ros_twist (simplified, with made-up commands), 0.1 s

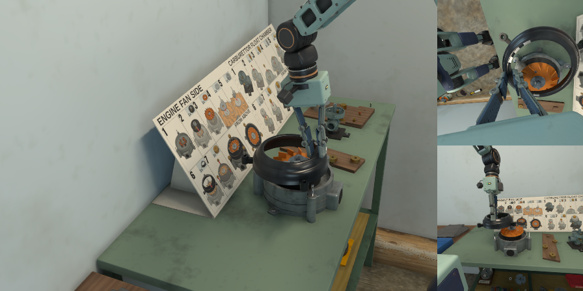R 406 -59 211, -19 0 -98, 98 1 -19, 16. Base. Camera 139 925 807, 41 -76 -50, -90 -44 -6

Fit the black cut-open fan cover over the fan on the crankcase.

twist: {linear: {x: 0.004, y: -0.199, z: -0.017}, angular: {x: 0.00, y: 0.00, z: 0.00}}
gripper: {position: 0.000}
cmd_vel: {linear: {x: 0.000, y: 0.000}, angular: {z: 0.00}}
